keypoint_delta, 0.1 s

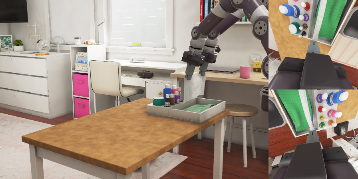R 359 260 1763, -20 97 15, -78 -25 57, 2. L 264 258 1629, -20 97 16, 78 26 -57, 2. Base. Camera 465, 0 19 98, 100 2 0

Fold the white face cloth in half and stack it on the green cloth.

R496508507496499503503501498 L494508507497499503504501498 B500500500
